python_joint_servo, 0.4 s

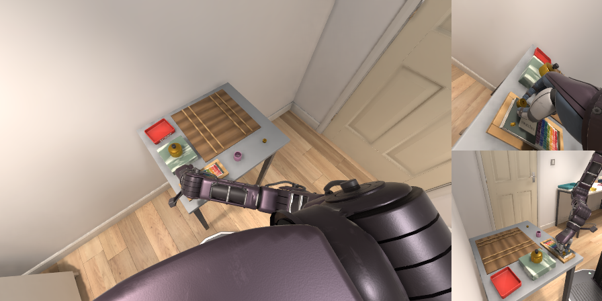R joints 14 16 -58 98 -8 -66 51, 399 22 824, 0 0 -100, 98 21 0, 9, tips 12 24 104, 13 53 106, 6 37 55, -8 33 50, -18 33 45. Torso joints 803. Base. Head -22 61. Camera 112 -26 1507, 46 -18 -87, -37 -93 0
arm.servo_j([0.241, 0.282, -1.007, 1.702, -0.132, -1.151, 0.890])
arm.gripper.move(0.009)
arm.move_thumb(0.012, 0.024, 0.104)
arm.move_index(0.013, 0.053, 0.106)
arm.move_middle(0.006, 0.037, 0.055)
arm.move_ring(-0.008, 0.033, 0.050)
arm.move_little(-0.018, 0.033, 0.045)
torso.move(0.803)
base.move(0.000, 0.000, 0.000)
head.move(-0.378, 1.056)

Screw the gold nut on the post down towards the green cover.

arm.servo_j([0.492, 0.461, -1.240, 1.661, 0.399, -0.818, 0.376])
arm.gripper.move(0.014)
arm.move_thumb(0.013, 0.021, 0.104)
arm.move_index(0.013, 0.058, 0.105)
arm.move_middle(0.005, 0.037, 0.061)
arm.move_ring(-0.009, 0.033, 0.053)
arm.move_little(-0.018, 0.033, 0.049)
